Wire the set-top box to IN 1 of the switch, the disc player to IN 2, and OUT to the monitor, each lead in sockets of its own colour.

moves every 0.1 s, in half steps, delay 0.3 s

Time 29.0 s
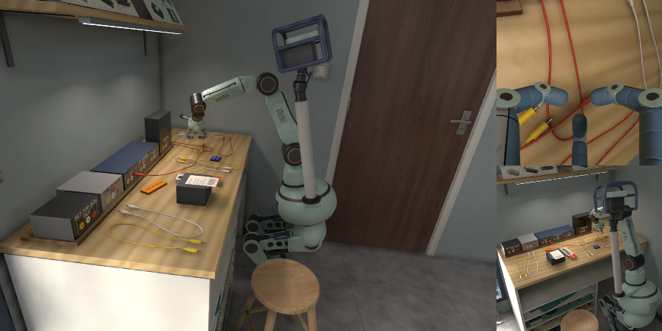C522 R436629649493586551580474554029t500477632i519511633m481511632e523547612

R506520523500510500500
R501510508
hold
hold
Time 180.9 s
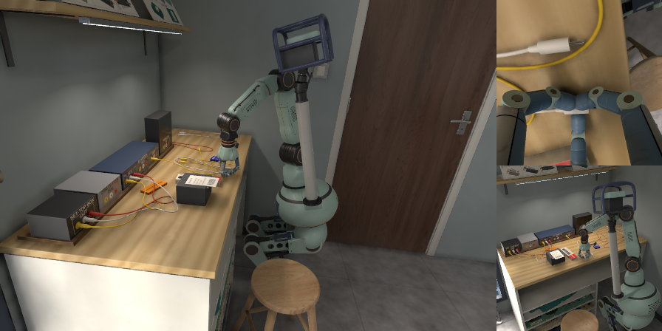C522 R483644557503600507562504421006t500488631i505499632m485507632e539540604

Rt500492501i510507500m493504501
Rt500491502i518514500m489507501
Rt500493501i515512500m493505500
Ri508507500
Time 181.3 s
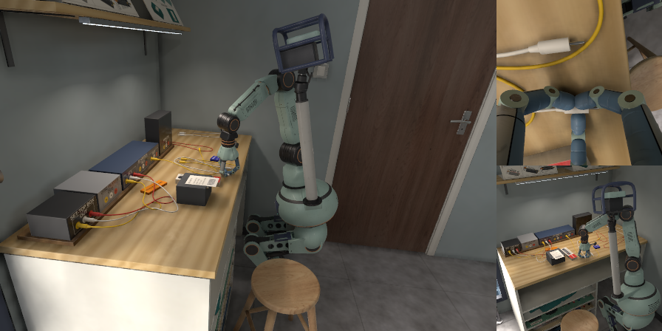C522 R483644557502600507562504421011t500485631i507499632m483509632e539540604

Rt500498500i501502500
hold
Rm500501501
Rm501501501
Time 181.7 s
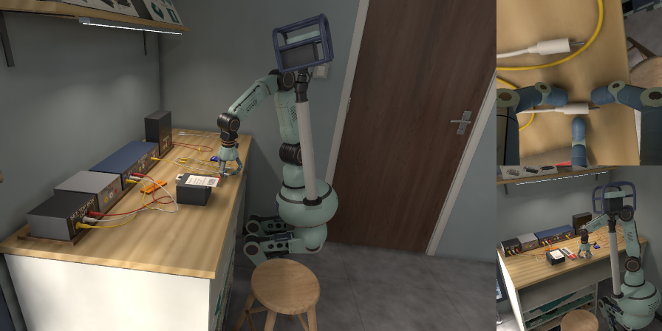C522 R483644557502600507562504421035t500476632i522512632m476514632e539540604

R500498500
R500492500
R500482500m501499500
R500474500m503498499
R500470500
R500470500m502498500
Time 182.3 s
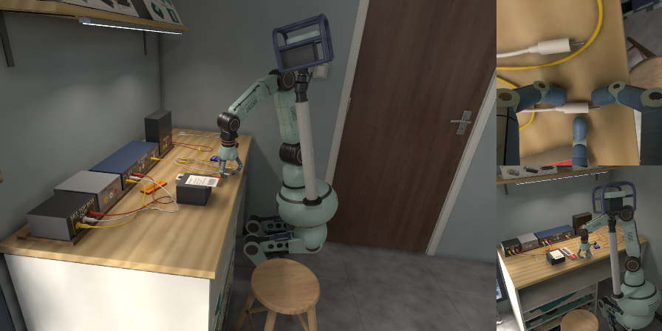C522 R483643557503600507562504421034t500476632i521512632m476515633e540540604

R500474498
hold
R500498500
hold
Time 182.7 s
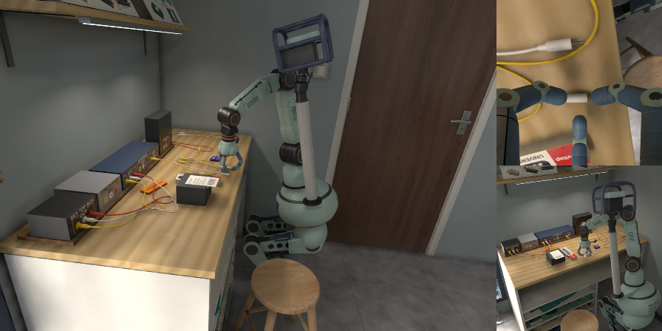C522 R483636557502600507562504421032t500476632i521512632m479512633e542539606

hold
R496490502499512490500
R492478501500522480500
R488474501498524476500
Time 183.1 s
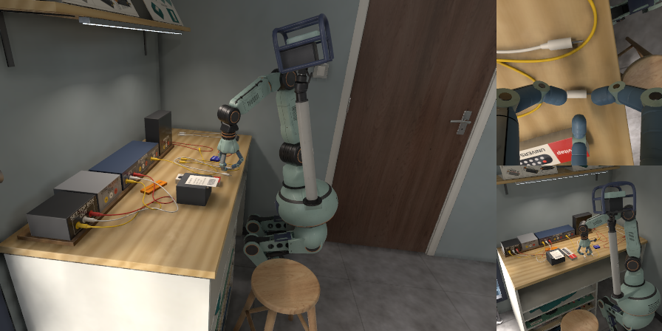C522 R483635557502600507562504421032t500476632i521512632m479512633e542539606

R488476503496526476500
R486480503496526476500
R484486505496526476500
R482500504494524475500
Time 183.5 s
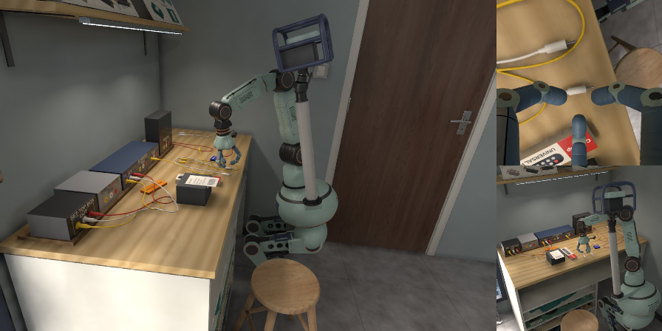C522 R482630557520598503547494412032t500476632i521512632m479512633e537541603

R482510504492524477500
R484520505492526477500
R488526505492526477500
R490528503490524477500
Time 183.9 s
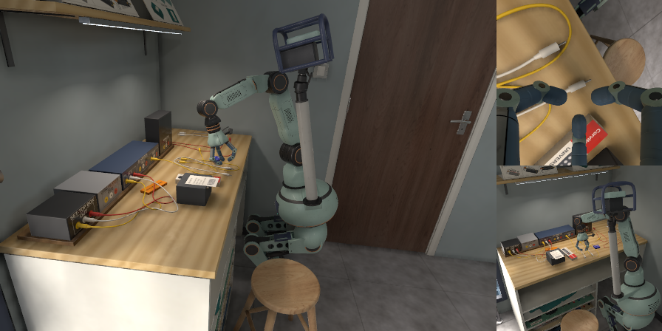C522 R478629558537593494527483405032t500476632i521512632m479512633e529544600

R492526503490522479500
R496516502493514487500
hold
hold
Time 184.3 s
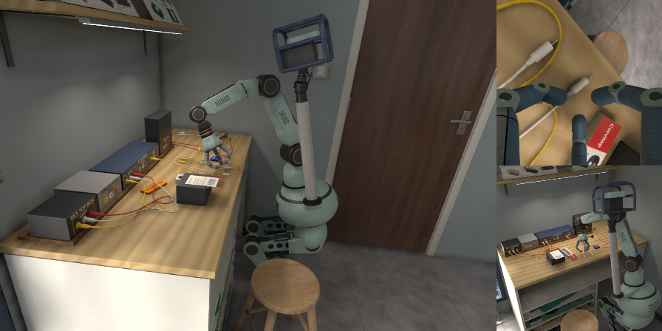C522 R476635558550584479505473404032t500476632i521512632m479512633e520548599

hold
R510512497500502500500t500504500i496498501m505498500
R519524492
R517528491500502500500t500504500i496498500m505497500
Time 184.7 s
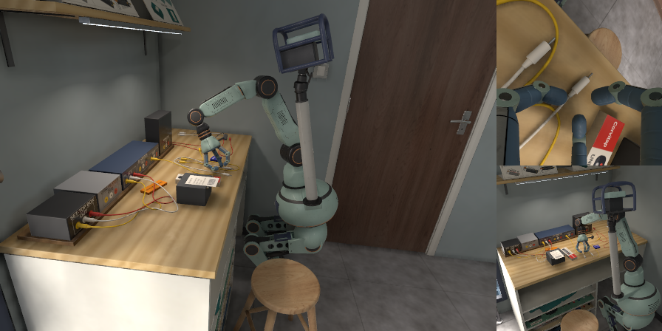C522 R476635558551583477503472404032t500476632i521512632m479512633e520549599

R510526495t500503500i495498500m505497500
R504522498500502500500t500503500i495498500m504497500
R500514498t500503500i495498500m505497500
R500506500t500504500i495497500m505497500
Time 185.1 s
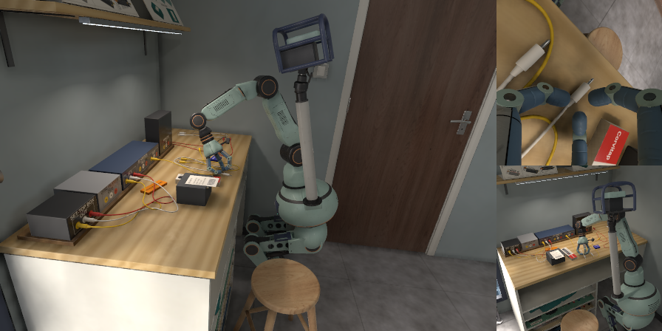C522 R480641557551583476501472404021t500480632i517509633m485509633e520549599

Rt500504501i496497500m505497500
Rt500504500i496497499m505497499
R500500500t500505500i499500500m501500499
R500492500t500502500m500500499
